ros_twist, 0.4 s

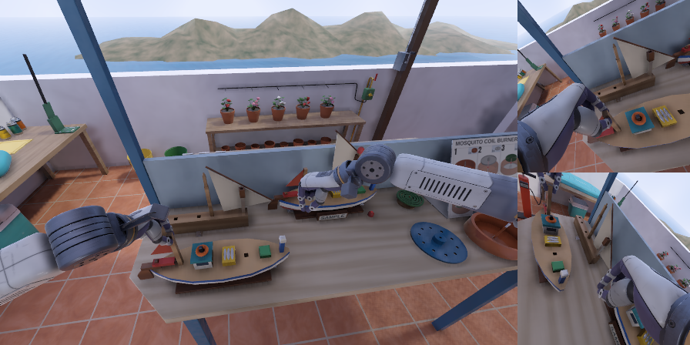R 520 -200 198, -2 12 -99, 69 72 7, 0, tips 13 41 123, 18 52 125, 6 44 68, -10 41 61, -22 40 55. L 469 168 201, 7 -25 -96, -99 -13 -4, 1, tips 15 -35 124, 17 -58 127, 7 -44 64, -9 -41 58, -21 -37 57. Base. Camera 135 -12 641, 78 -11 -61, -13 -99 0

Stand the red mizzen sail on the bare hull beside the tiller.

right_twist: {linear: {x: 0.000, y: 0.000, z: 0.000}, angular: {x: 0.00, y: 0.00, z: 0.00}}
right_gripper: {position: 0.000}
right_thumb: {thumb_x: 0.000, thumb_y: 0.000, thumb_z: 0.000}
right_index: {index_x: 0.000, index_y: 0.000, index_z: 0.000}
right_middle: {middle_x: 0.000, middle_y: 0.000, middle_z: 0.000}
right_ring: {ring_x: 0.000, ring_y: 0.000, ring_z: 0.000}
right_little: {little_x: 0.000, little_y: 0.000, little_z: 0.000}
left_twist: {linear: {x: 0.001, y: 0.003, z: 0.025}, angular: {x: -0.01, y: -0.01, z: 0.00}}
left_gripper: {position: 0.025}
left_thumb: {thumb_x: -0.001, thumb_y: 0.051, thumb_z: 0.001}
left_index: {index_x: -0.005, index_y: -0.049, index_z: -0.004}
left_middle: {middle_x: 0.000, middle_y: 0.000, middle_z: 0.013}
left_ring: {ring_x: 0.001, ring_y: -0.002, ring_z: 0.004}
left_little: {little_x: -0.002, little_y: -0.001, little_z: 0.003}
cmd_vel: {linear: {x: 0.000, y: 0.000}, angular: {z: 0.000}}
